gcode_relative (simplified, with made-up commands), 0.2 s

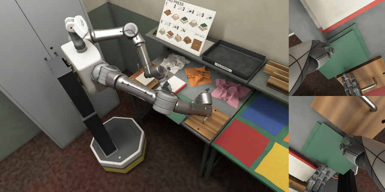R 481 -463 913, -15 94 -30, 2 -30 -95, 21, tips 30 104 101, 29 154 105, 6 128 133, -19 157 105. L 477 -385 911, 20 -93 -31, 14 -29 95, 19, tips 30 -105 101, 29 -152 108, 6 -128 133, -19 -156 105. Base. Camera -132 -1103 2050, 29 58 -76, 81 -57 -14

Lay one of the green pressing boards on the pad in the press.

T1 G91 G1 X0.7 Y-1.5 Z-11.7 A0.0 B0.0 C0.0 S20.7
T2 G91 G1 X0.2 Y-1.5 Z-11.0 A0.0 B0.0 C0.0 S19.6
